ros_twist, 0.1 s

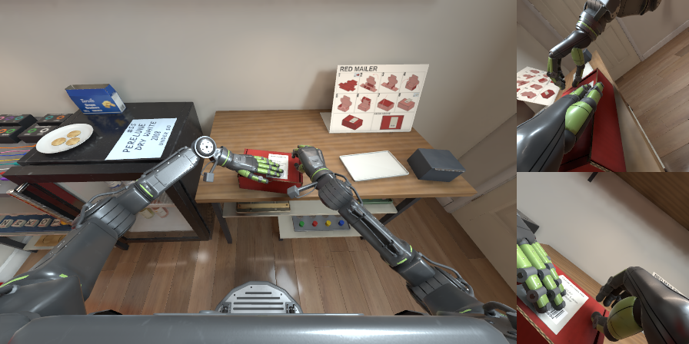R 536 -139 916, 62 14 -77, 76 15 63, 17, tips 17 33 123, 21 65 125, 4 65 126, -12 65 122, -28 67 110. L 488 18 851, 1 -25 -97, -4 97 -25, 33, tips 56 -104 74, 27 -146 94, 7 -158 97, -18 -148 93, -40 -123 85. Base. Head 0 50. Camera 97 -1 1377, 64 0 -77, 0 -100 0

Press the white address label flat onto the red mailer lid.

right_twist: {linear: {x: 0.000, y: 0.000, z: 0.000}, angular: {x: 0.00, y: 0.00, z: 0.00}}
right_gripper: {position: 0.051}
right_thumb: {thumb_x: -0.003, thumb_y: -0.011, thumb_z: 0.000}
right_index: {index_x: 0.000, index_y: 0.000, index_z: 0.000}
right_middle: {middle_x: 0.000, middle_y: 0.000, middle_z: 0.000}
right_ring: {ring_x: 0.000, ring_y: 0.000, ring_z: 0.000}
right_little: {little_x: 0.000, little_y: 0.000, little_z: 0.000}
left_twist: {linear: {x: 0.012, y: 0.085, z: 0.003}, angular: {x: 0.00, y: 0.00, z: 0.00}}
left_gripper: {position: 0.018}
left_thumb: {thumb_x: 0.000, thumb_y: 0.000, thumb_z: 0.000}
left_index: {index_x: 0.001, index_y: 0.014, index_z: 0.017}
left_middle: {middle_x: 0.000, middle_y: 0.000, middle_z: 0.000}
left_ring: {ring_x: 0.000, ring_y: 0.000, ring_z: 0.000}
left_little: {little_x: 0.000, little_y: 0.000, little_z: 0.000}
cmd_vel: {linear: {x: 0.000, y: 0.000}, angular: {z: 0.00}}
head: {pan: 0.00, tilt: 0.00}
